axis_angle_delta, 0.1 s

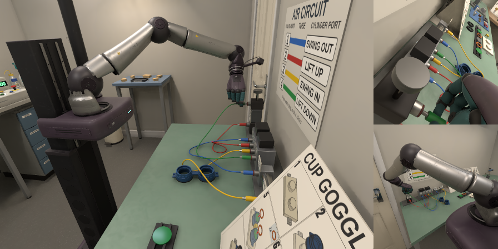R 614 237 140, 6 0 -100, 1 -100 0, 1, tips 18 34 106, 19 54 108, 7 45 63, -10 43 56, -22 42 51. Base. Camera 585 -603 454, -23 87 -43, 97 22 -7

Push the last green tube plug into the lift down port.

position: 0.8 0.2 0.0; rotation: 0.59 -0.74 0.33 0.1; gripper: 0.0; thumb: 0.1 1.2 -0.7; index: 0.4 -1.6 -1.1; middle: 0.0 0.0 0.0; ring: 0.0 -0.1 0.0; little: 0.1 -0.1 0.1
